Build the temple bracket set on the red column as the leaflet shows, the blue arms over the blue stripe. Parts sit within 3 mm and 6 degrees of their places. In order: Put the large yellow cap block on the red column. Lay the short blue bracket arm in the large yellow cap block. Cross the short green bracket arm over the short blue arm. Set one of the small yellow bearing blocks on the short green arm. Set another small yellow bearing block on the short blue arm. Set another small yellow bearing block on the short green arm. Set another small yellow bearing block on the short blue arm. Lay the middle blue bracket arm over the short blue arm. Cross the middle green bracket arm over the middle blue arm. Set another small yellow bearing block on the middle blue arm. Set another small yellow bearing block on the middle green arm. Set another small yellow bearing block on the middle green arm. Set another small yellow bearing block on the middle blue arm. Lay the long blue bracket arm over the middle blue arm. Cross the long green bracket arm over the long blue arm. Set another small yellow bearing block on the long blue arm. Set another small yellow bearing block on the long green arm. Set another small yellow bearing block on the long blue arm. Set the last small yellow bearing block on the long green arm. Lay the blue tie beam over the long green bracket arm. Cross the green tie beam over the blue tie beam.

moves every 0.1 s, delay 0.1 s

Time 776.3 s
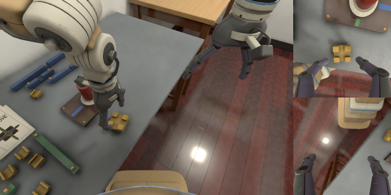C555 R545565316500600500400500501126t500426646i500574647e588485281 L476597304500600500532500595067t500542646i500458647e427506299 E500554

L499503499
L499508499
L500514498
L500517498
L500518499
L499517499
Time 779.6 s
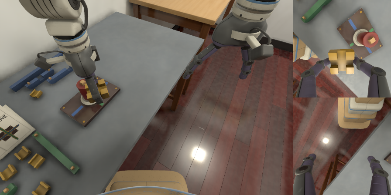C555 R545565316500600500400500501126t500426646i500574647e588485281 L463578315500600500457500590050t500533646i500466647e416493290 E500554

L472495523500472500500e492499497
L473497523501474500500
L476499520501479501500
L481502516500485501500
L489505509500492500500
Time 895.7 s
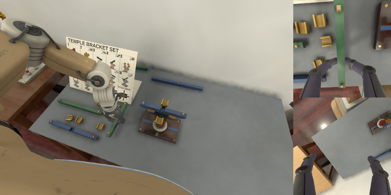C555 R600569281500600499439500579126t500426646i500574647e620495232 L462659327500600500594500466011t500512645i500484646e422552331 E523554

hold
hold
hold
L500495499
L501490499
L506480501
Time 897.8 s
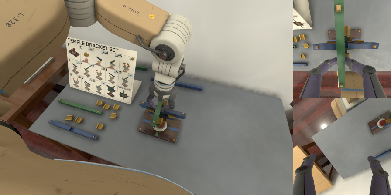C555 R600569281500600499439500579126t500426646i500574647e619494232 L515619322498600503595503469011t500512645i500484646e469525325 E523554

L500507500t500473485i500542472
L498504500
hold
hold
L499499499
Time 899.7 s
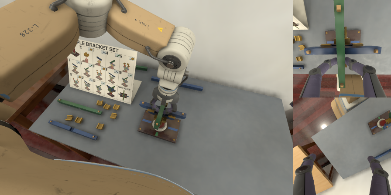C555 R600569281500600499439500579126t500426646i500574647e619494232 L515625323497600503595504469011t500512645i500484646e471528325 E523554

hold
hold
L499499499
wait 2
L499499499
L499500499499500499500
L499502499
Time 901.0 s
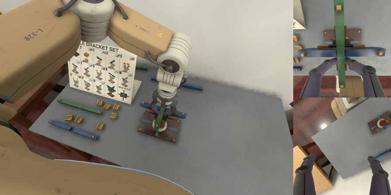C555 R600569281500600499439500579126t500426646i500574647e619494232 L516629323498600502595503469011t500512645i500484646e471531325 E523554

L498501500
hold
L499500499
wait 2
Lt500480490i500534480
Lt500493497i500513495
Lt500501500i500499500
Lt500503500i500497500
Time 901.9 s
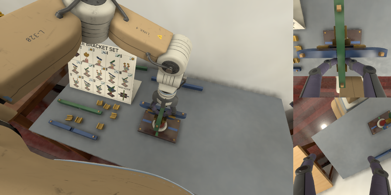C555 R600569281500600499439500579126t500426646i500574647e619494232 L516630323498600502595503469012t500513645i500484646e471532325 E523554

Lt500504500i500496500
Lt500508500i500495500
hold
Li500498500
hold
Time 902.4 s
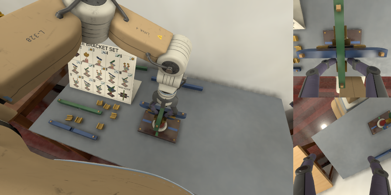C555 R600569281500600499439500579126t500426646i500574647e619494232 L516630323498600502595503469027t500522646i500478646e471532325 E523554

Li500501500
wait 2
L498495499
L498490499
L498484499
L496480500500497500500t500507500i500493500
L487481500499490500500i500492500
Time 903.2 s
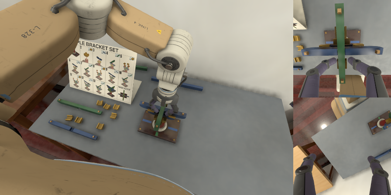C555 R600569281500600499439500579126t500426646i500574647e619494232 L515625323498600502595503469027t500523646i500479646e470529325 E523554

L477485501498483500500
L469489501497477500500i500497500
L466492501497473500500
L466494500497470500500
L468497499497470500500e468498508
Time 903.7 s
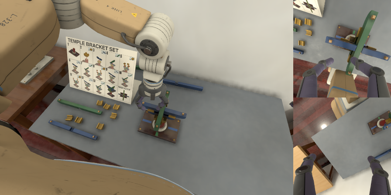C555 R600569281500600499439500579126t500426646i500574647e619494232 L503619323498600498600502506041t500529646i500471646e458526330 E523554

L469500498497469500500e469496506
L470501498497469499500e466498505
L471503499497469499500
L472506499497469498500
L474508498497469498500
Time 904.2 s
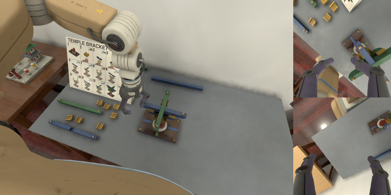C555 R600569281500600499439500579126t500426646i500574647e619494232 L487620323503600493581502559041t500529646i500471646e440526333 E523554

L475509497498470498500
L476510497498469498500
L476511497499469497500
L477513498499469497500
L478514498499469497500
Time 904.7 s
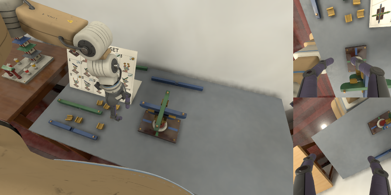C555 R600569281500600499439500579126t500426646i500574647e620494232 L475626322512599494538501593041t500529646i500471646e421533333 E523554

L479515498500469497500
L480514499500469497500
L480515499500469497500
L480516499501469497500
L480517499502469497500
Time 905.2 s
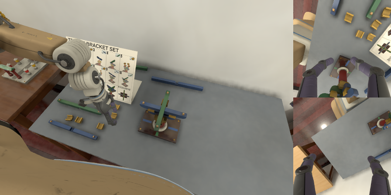C555 R600569281500600499439500579126t500426646i500574647e620494232 L465634322519598502482502598041t500529646i500471646e405541327 E523554

L480517499502469497500
L480517500502470497500
L479518500502469498500
L478519501502469498500
L478519502503470498500e491508491
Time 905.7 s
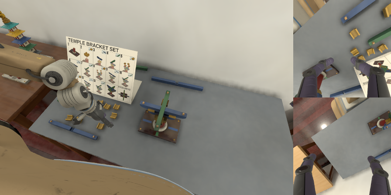C555 R600569281500600499439500579126t500426646i500574647e620494232 L454644323518597516432501573041t500529646i500471646e395548320 E523554

L477520502503471499500e492509492
L477519503503472499500e493511491
L479517503502477499500e493509492
L481513503502481499500e494506493
L487508502502488500500e497503497
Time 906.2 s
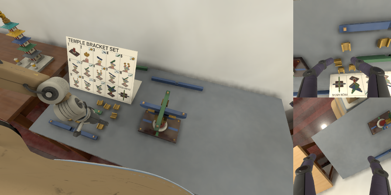C555 R600569281500600499439501579126t500426646i500574647e620494232 L443655326509596527406500533041t500529646i500471646e390553315 E523554

L493504501501494500500
L498501500500498500500
hold
L500499499
hold
hold
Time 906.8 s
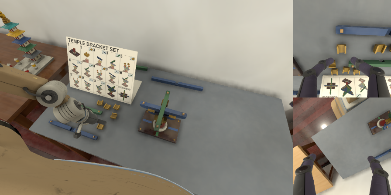C555 R600569282500600499439501579126t500426646i500574647e620495232 L440657326507596528403500525041t500529646i500471646e389554314 E523554

hold
hold
L501498499
L502498499
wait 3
L500503498
L500508498
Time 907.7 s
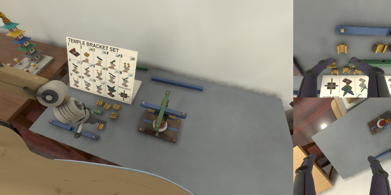C555 R600569282500600499439501579126t500426646i500574647e620495232 L440657326507596528403500525041t500529646i500471646e390554314 E523554

L500514498
L500518499
L500518499
L500516499
L500512499
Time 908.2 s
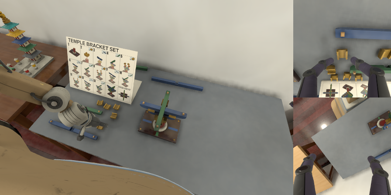C555 R600569282500600499439501579126t500426646i500574647e620495232 L440665326507596528403500525041t500529646i500471646e392559315 E523554

L500509499t500496500i500505500
L500506499
L500503498t500496500
Lt500496500i500505500
Lt500496500i500505500
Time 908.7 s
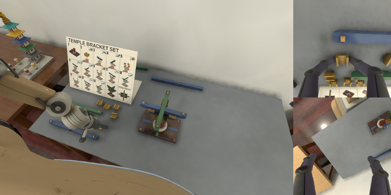C555 R600569281500600499439501579126t500426646i500574647e620495232 L440670326507596528403500525033t500525646i500476646e394562315 E523554

Lt500496500
Lt500501500i500501500
Lt500497499i500506498
Lt500493498i500512496
Lt500489496i500516494
L500498499
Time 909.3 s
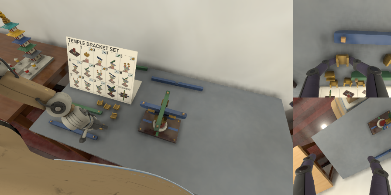C555 R600569282500600499439501579126t500426646i500574647e620495232 L440670326507596528403500525026t500523646i500480646e394562315 E523554

L500497499t500489497i500515495
L500495500
L499492500
L499484499
L502477499
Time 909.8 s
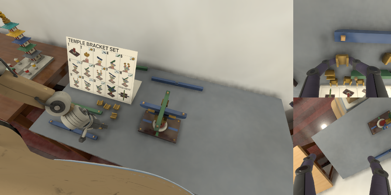C555 R600569281500600499439501579126t500426646i500574647e620495232 L440668326507596528403500525025t500521646i500480646e393561314 E523554

L510472500501503500500
L519470500501507500500e508488511
L530469499500512500500
L537469499500516500500
L541468499500520501500
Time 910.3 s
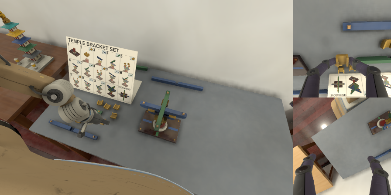C555 R600569282500600499439501579126t500426646i500574647e620494232 L448654326511595528406500534025t500521646i500480646e394555318 E523554

L543467498500523501500
L542467497500524501500
L542467496499525500500
L541468496499525500500e532478516
L540470495500526500500
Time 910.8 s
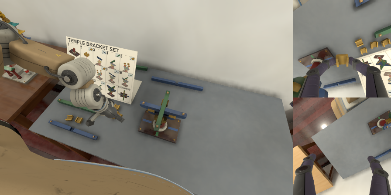C555 R600569281500600499439501579126t500426646i500574647e620494232 L470638325520596521427500569025t500521646i500480646e409548328 E523554

L541470494500527500500
L541472493500526500500
L544472494500526500500
L545475494500526500500
L547479494500526500500
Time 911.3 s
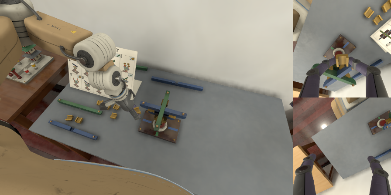C555 R600569281500600499439501579126t500426646i500574647e620494232 L491623322527596510466500594025t500521646i500480646e425538333 E523554

L548483494500525500500
L551488496500524499500e544489498
L553492498500523499500e546493495
L552496500500521499500e548498491
L548500500500518500500
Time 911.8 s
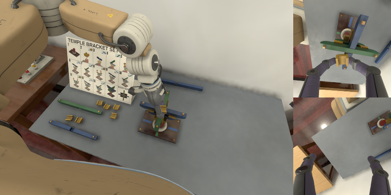C555 R600569281500600499439500579126t500426646i500574647e619494232 L518616320529596497511500599025t500521646i500480646e448532333 E523554

L540501502501513499500
L530505502501509499500
L516506502
L505508500
L500506500
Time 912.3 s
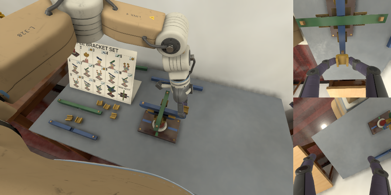C555 R600569281500600499439500579126t500426646i500574647e619494232 L536618321527596490533500594025t500521646i500480646e466533328 E523554

L499504500
hold
L498500499500500500500
hold
hold
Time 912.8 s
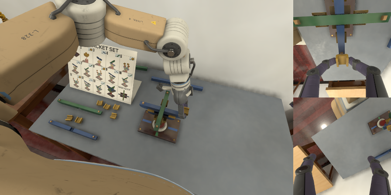C555 R600569281500600499439500579126t500426646i500574647e619494232 L537621321527596491532500595025t500521646i500480646e466535327 E523554

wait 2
L497498499
hold
L497499500
L498499500
hold
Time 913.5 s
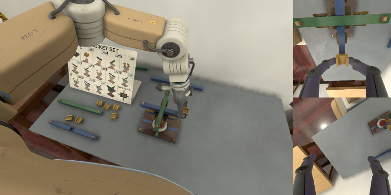C555 R600569281500600499439500579126t500426646i500574647e619494232 L537620321527596491532500595025t500521646i500480646e466535328 E523554

hold
L499500499
L499502498501500499500
L499504498
L498504499
L498503500
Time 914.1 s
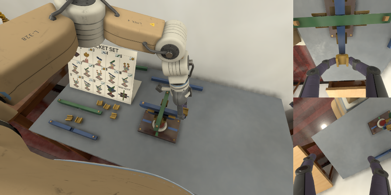C555 R600569281500600499439500579126t500426646i500574647e619494232 L537622321528596491532499595025t500521646i500480646e466536328 E523554

L498503500
L499503499
L499502499
hold
L498500499
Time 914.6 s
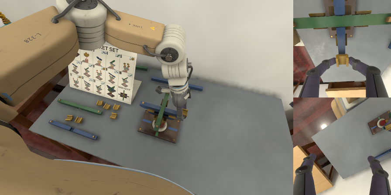C555 R600569281500600499439500579126t500426646i500574647e619494232 L537624321528596491532499595025t500521646i500480646e466537328 E523554

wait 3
Lt500495498i500507498
Lt500499500i500501500
Lt500502500i500498500
Lt500504500i500496500
Lt500505500i500496500
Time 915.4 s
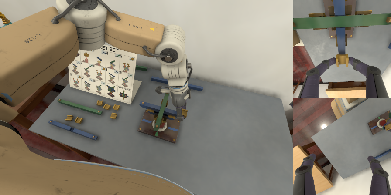C555 R600569281500600499439500579126t500426646i500574647e619494232 L537624321528596491532499595027t500523646i500479646e466538328 E523554

hold
Li500497500
hold
Li500498500
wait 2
L499495499
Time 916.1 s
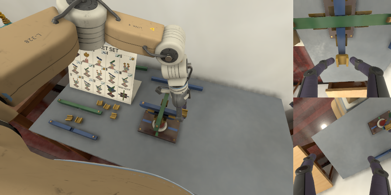C555 R600569281500600499439500579126t500426646i500574647e619494232 L537624321528596491532499595038t500527646i500473646e466538328 E523554

L498490499
L498484499
L495480499t500502500i500498500
L482480497501496501500
L468484495501490502500
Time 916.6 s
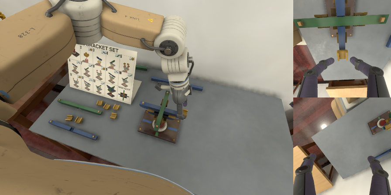C555 R600569281500600499439500579126t500426646i500574647e619494232 L535618321528596492532499595040t500528646i500472646e465534328 E523554

L456489494500484503500
L450495495500480503500e466494509
L448501497500478504500
L449506498499476505500
L450512501499474506500
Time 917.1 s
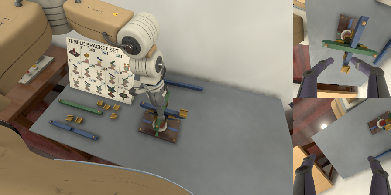C555 R600570281500600499439500579126t500426646i500574647e620495232 L512616319524597502500498600042t500529646i500471646e449531333 E523554

L453517504499474505500
L456521506498473505500
L458524507497472505500
L461526509497473505500
L463528512497473505500
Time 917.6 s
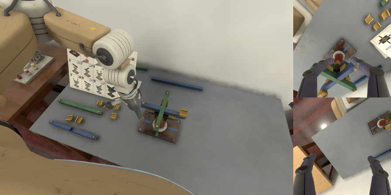C555 R600570281500600499439500579126t500426646i500574647e620495232 L487628323512599507448500586042t500529646i500471646e433539334 E523554

L466530514497473504500
L466532516497473503500
L468531517497474503500e481515496
L466533519497474503500e482515495
L468531520497477502500e483515494
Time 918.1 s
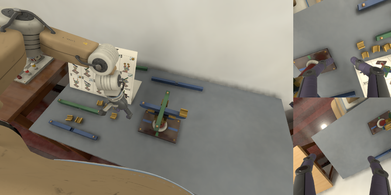C555 R600569281500600499439500579126t500426646i500574647e620494232 L471643331503600505417500555042t500529646i500471646e424546332 E523554

L467530521497479501500
L471525520497483501500
L476519516498487501500
L485510510500492500500
L491505506500496500500
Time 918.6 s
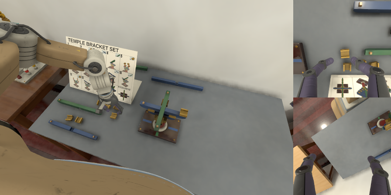C555 R600569281500600499439500579126t500426646i500574647e620494232 L456656341500600500404500526042t500529646i500471646e416553329 E523554

L496501502
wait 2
L500498499
hold
L501498499
hold
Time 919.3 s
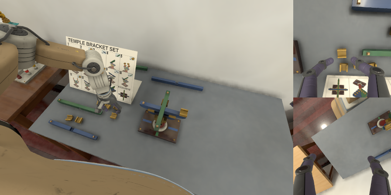C555 R600569281500600499439501579126t500426646i500574647e620494232 L455657342500600500403500524042t500529646i500471646e415554329 E523554

L501498499
hold
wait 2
L500503498
L499508498
L499514498
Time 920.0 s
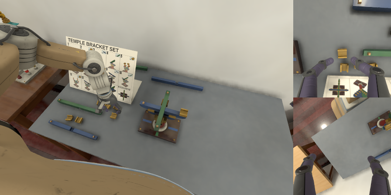C555 R600569281500600499439501579126t500426646i500574647e620494232 L455658342500600500403500524042t500529646i500471646e415554329 E523554

L500518499
L500518499
L499516499
L499512498
L499509498t500495500i500505500
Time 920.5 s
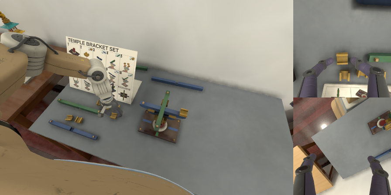C555 R600569281500600499439500579126t500426646i500574647e620494232 L455668342500600499403500524042t500529646i500471646e418559328 E523554

L500506499
L500503500t500495500i500505500
L500500499t500495500i500505500
Lt500495500i500505500
Lt500495500i500505500
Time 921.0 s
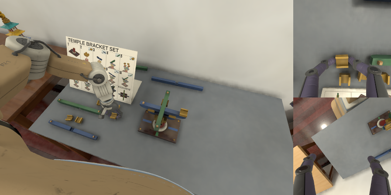C555 R600569281500600499439500579126t500426646i500574647e620494232 L455670342500600500403500525029t500523646i500477647e419562327 E523554

Lt500499499i500503499
Lt500495498i500509497
Lt500491497i500515495
Lt500489496i500516494
L500498499
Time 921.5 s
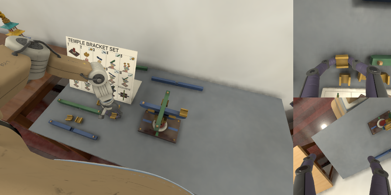C555 R600569281500600499439500579126t500426646i500574647e620494232 L455670342500600500403500524025t500521646i500479646e419562327 E523554

L500496499t500489497
L500494499t500489497
L500491499
L499483499
L501475499500501500500e495484504
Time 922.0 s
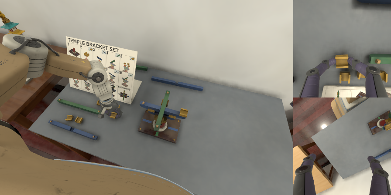C555 R600569281500600499439501579126t500426646i500574647e620494232 L455668341500600500403500524025t500521646i500479646e418561327 E523554

L508469494500506500500e500481506
L516466489500512500500e506481507
L522464484500518500500
L525463481500522500500
L524461478500526500500
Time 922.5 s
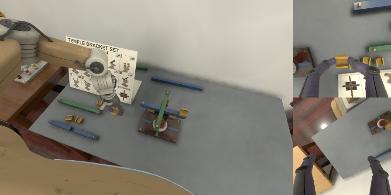C555 R600569281500600499439501579126t500426646i500574647e620494232 L462651337500600500410500543025t500521646i500479646e418551330 E523554

L523460477499529501500
L521461477499530501500
L520462477499530500500e522474506
L519464476500530500500e524468505
L519466476500530501500e527467503
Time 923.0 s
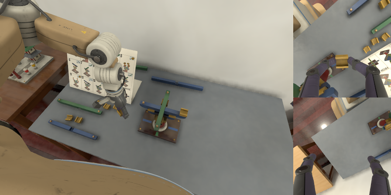C555 R600568281500600499439501579126t500426646i500574647e619494232 L473631325500600500443500582025t500521646i500479646e426539333 E523554

L524468476499530501500e534466500
L528474476499529501500e536472498
L536479477499530500500e542480495
L541485478499529500500e545488493
L545491482500527500500e546494491
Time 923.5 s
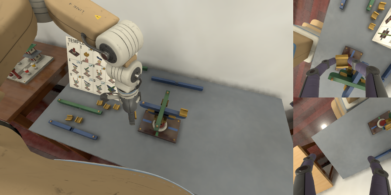C555 R600569281500600499439501579126t500426646i500574647e619495232 L489618314499600500495500600025t500521646i500479646e444524333 E523554

L545496485500525500500e545498488
L540500488500520499500e539501487
L531503491500514499500
L518506495500508499500
L508508498500504499500
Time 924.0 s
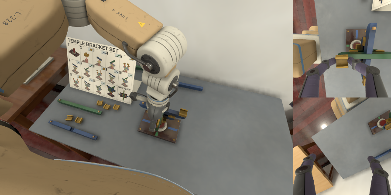C555 R600569281500600499439500579126t500426646i500574647e619494232 L509618307499600500531500595025t500521646i500479646e465523327 E523554

L501507499
L499504499
hold
hold
L499499500
hold
